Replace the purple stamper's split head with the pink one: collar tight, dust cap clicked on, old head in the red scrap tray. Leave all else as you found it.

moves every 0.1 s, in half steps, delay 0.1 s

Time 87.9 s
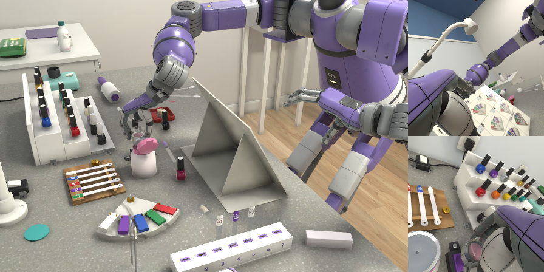C529 R456635495500600499410500544035t515523624i523572626m507573625r490543556e490570557 L562600450455573552559568456096t515512623i521394624m504394625r487393622e655612441

R500502500502594500500
R502502500502582500500
R502502502500564500500t502515497m499493498
R500504502500538500500t501507499i500497499m500497499
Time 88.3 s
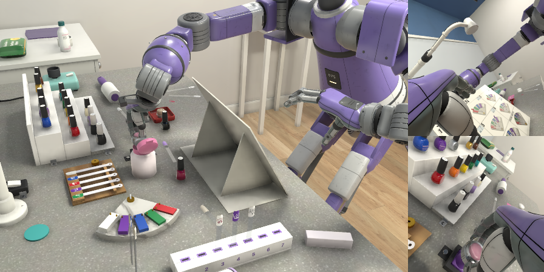C529 R456635495501600500458500591035t515523624i523572626m507573625r490543556e496574539 L562600450455573552559568456096t515512623i521394624m504394625r487393622e655613441

R500506500502510500500t499500500i500501500m501500500
R498506500500468502500t500499500m500501500
R498506500500426502500t500499500i500502500m500502500e465482571
R498502502500402500500t500499500i500502500m500503500
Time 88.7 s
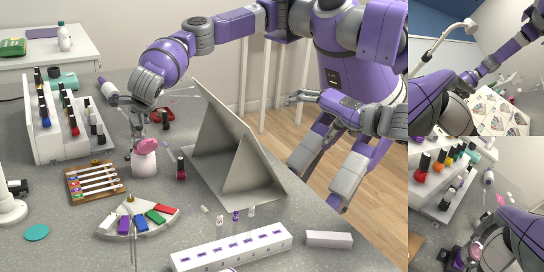C529 R456636495500600500465500594038t515521624i524573626m507574625r490543556e497575537 L562600450455573552559568456096t515512623i521394624m504394625r487393622e655613441

R502500502500394498500t499497500i500504500m500504500
R502500500500390498500t499495500i500504500r500498504e472474600
R500500500500390498500r500499505
R500500500500390498500t500498500r500499505e487480602
